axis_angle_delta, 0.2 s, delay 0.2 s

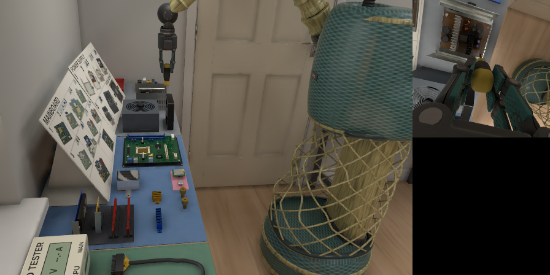R 802 -211 199, -1 -1 -100, -100 -6 1, 28. Base. Camera 808 1332 638, -12 -88 -45, -99 10 7

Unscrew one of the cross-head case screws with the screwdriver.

position: 0.3 0.2 -0.2; rotation: 0.02 0.00 1.00 52.8; gripper: 0.0
base: 0.0 0.0 0.0
